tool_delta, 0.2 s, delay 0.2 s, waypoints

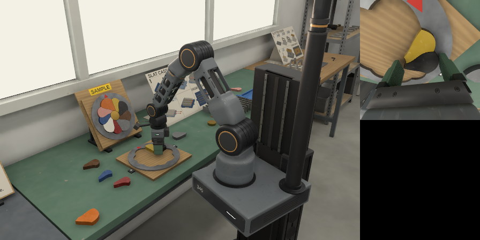R -107 722 1244, 0 100 0, 3 0 100, 82. Base. Camera 755, -1 43 90, 100 2 0

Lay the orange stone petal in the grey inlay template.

R500490480500500501487 B500500500
